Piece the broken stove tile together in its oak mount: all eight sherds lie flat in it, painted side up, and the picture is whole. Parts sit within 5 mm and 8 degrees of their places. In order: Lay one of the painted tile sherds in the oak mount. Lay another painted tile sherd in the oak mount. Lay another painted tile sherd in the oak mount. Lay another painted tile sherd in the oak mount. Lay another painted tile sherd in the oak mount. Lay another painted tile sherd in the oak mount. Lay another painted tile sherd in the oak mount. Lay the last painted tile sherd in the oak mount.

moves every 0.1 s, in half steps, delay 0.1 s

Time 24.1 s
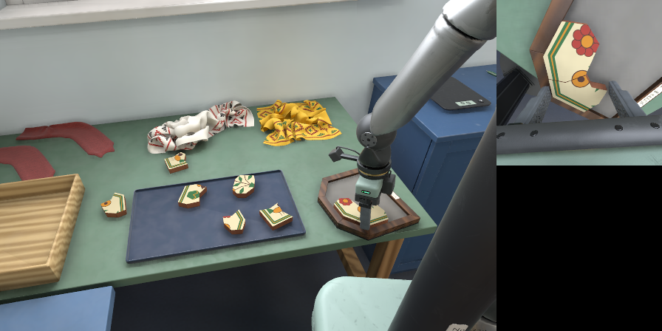C539 R569654392512599493550500587082e587515362

R411462506503522506500
R386476506504528507500
R379492505504530507500
R375500506504532507500
R375502506507532507500
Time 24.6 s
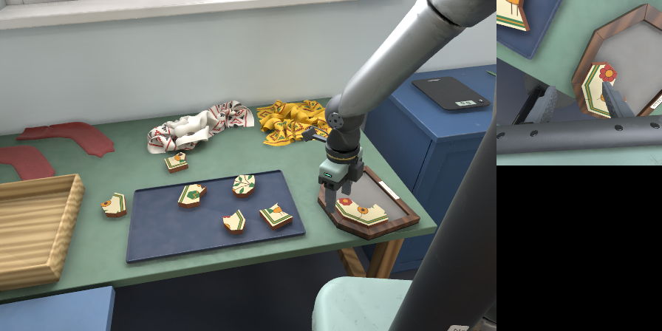C539 R545645393506600495567500574064e579513359

R377502507507532507500
R384504506505530506500
R414516503504522504500
R446526503506514503500e462522521
R476520503
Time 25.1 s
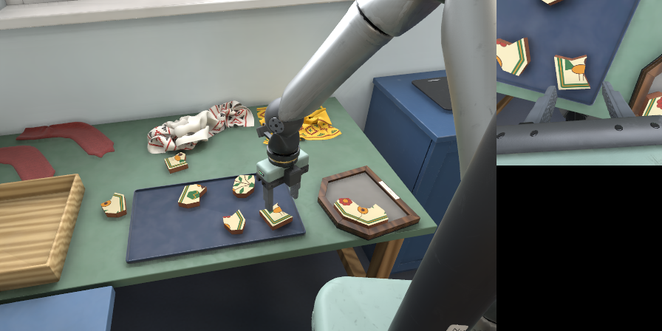C539 R514647395501600499585500553064e562518365

hold
hold
hold
R501516501
R503534503
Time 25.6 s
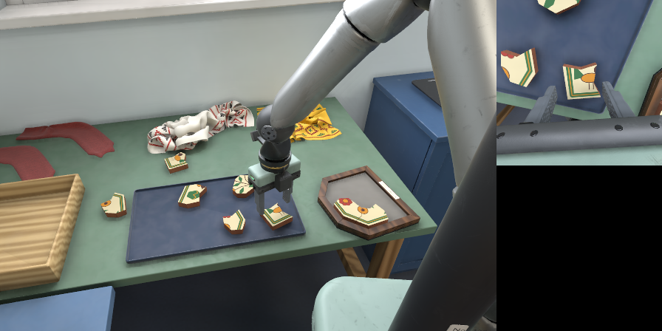C539 R510649395500600500586500551064e559519366

R501540501
R500536500
R500522500
hold
hold
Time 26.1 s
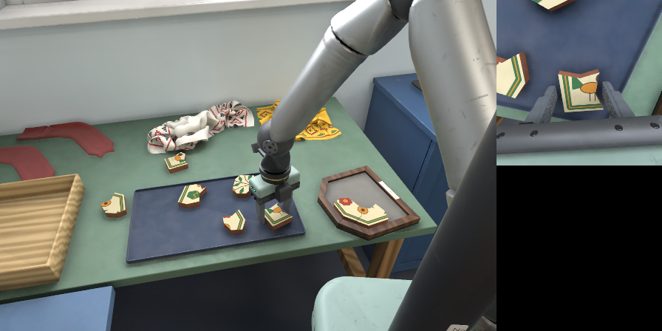C539 R511658395500600500586500551064e555524371

R501500499499500501475
hold
R500500500
hold
hold
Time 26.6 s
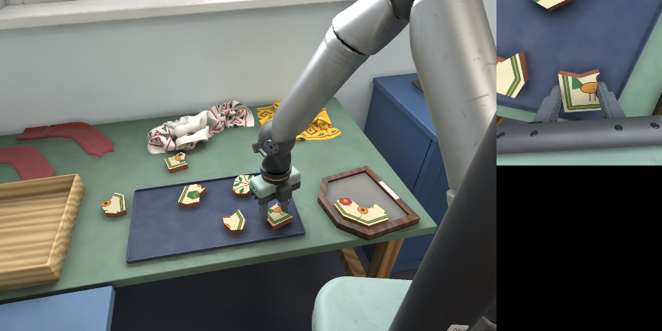C539 R511658395499600500586501551049e556524371

hold
R500472500
R508446500500496500500
R547442501500474500500
R586452502500452500500
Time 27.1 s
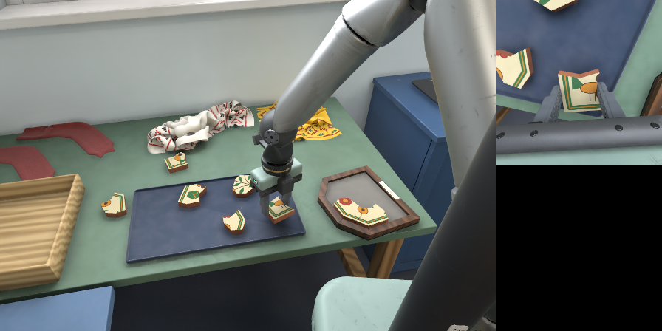C539 R513650395499600500584501554049e559521368

R612472503500440500500
R620492501499432499500
R624500503499430499500
R626500501500430500500
R626500501500430500500e589498475
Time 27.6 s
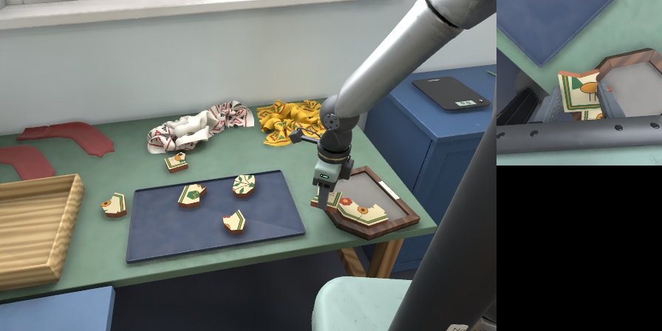C539 R548645396499600499531501595049e587513359

R624502503499430499500e590502474
R624504503499430499500e586506470
R617506501501434499500e581508469
R589518500501452499500e561514487
R555528501500470500500e536518507
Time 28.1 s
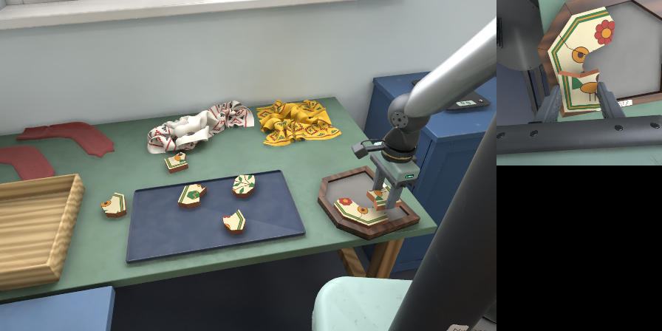C539 R578647396500600499474501597049e607515353

R524520502500484500500e515512511
R506506500e504504504
hold
hold
R500500500
R500502500
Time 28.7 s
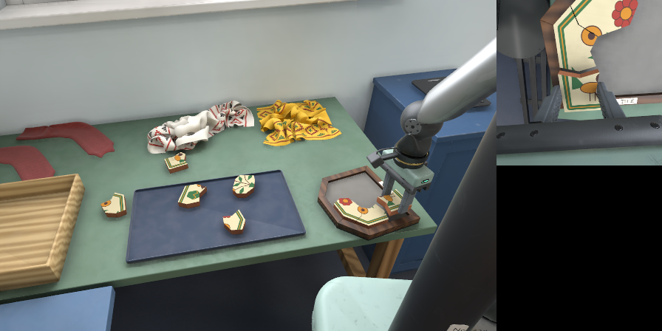C539 R583650396500600499464501593049e612517354

R500506500499502499500
R499508499
R500510500
R500512500
R500512500
